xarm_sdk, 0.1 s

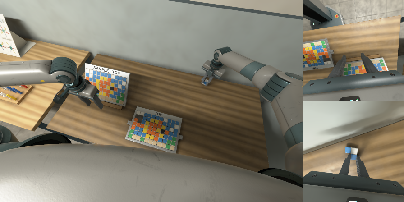R 723 -292 20, 1 -1 -100, -56 -83 0, 23. L 366 344 183, 0 0 -100, 13 99 0, 60. Base. Head 9 62. Camera 120 11 771, 47 7 -88, 15 -99 0
right.set_servo_cartesian([722.6, -292.0, 20.2, 179.9, -0.4, -34.2])
right.set_gripper_position(150)
left.set_servo_cartesian([366.1, 343.9, 182.7, -179.9, 0.2, 172.4])
left.set_gripper_position(400)
base.move(0.0, 0.0, 0.0)
head.move(8.5, 61.7)

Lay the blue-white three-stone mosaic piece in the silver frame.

right.set_servo_cartesian([720.4, -289.0, 43.6, 180.2, -0.1, -33.4])
right.set_gripper_position(0)
left.set_servo_cartesian([365.9, 344.0, 182.8, -180.0, 0.2, 172.4])
base.move(0.1, 0.0, 0.0)
